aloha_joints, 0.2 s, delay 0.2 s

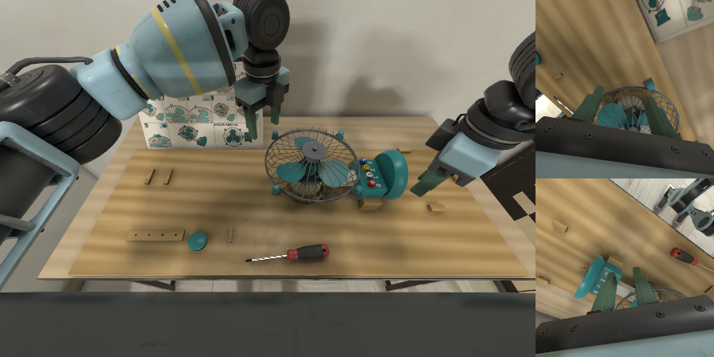R joints 115 65 -69 128 -82 104 19, 398 -287 223, 1 0 -100, -70 71 0, 26. L joints 120 7 -78 70 86 -101 -72, 573 9 210, 0 -1 -100, 71 -70 1, 64. Torso joints 365. Base. Head 0 55. Camera 201 0 515, 58 0 -82, 0 -100 0
[2.091, 0.126, -1.358, 1.219, 1.494, -1.755, -1.265, 0.58, 2.009, 1.131, -1.204, 2.236, -1.429, 1.810, 0.334, 0.24, 0.365, 0.000, 0.000, 0.000, 0.001, 0.954]

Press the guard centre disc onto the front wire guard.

[2.007, 0.397, -1.357, 1.725, 1.522, -1.758, -1.034, 0.58, 1.987, 1.328, -1.162, 2.264, -1.401, 1.814, 0.169, 0.24, 0.365, 0.000, 0.000, 0.000, 0.001, 0.954]
